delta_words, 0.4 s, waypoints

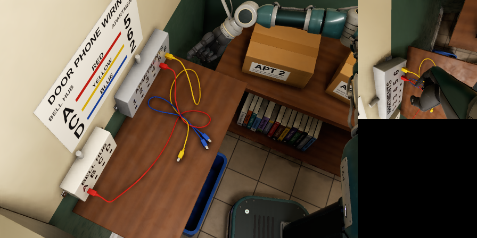R 29 945 657, -83 17 -54, -2 95 32, 14, tips 15 26 124, 15 68 125, 7 44 74, -10 40 66, -21 39 59. Base. Camera 1112, -1 91 41, 100 1 0

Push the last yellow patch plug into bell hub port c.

R left 2 up 3 near 87 tipaway 23 ccw 18 tipleft 5 open 1t500500500i500500500m500500499r500500500l499500500 B500500500
